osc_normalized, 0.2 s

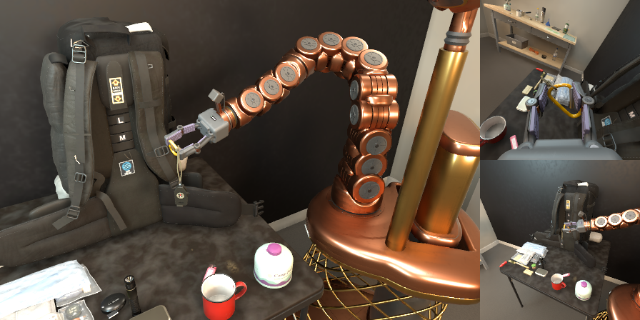R 515 306 1116, 58 78 -22, 80 -49 35, 44. Camera 186 970 1487, 22 -84 -49, -97 -25 0

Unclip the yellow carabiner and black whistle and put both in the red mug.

[-0.154, 0.160, -0.083, -0.018, 0.164, 0.133, 0.28]
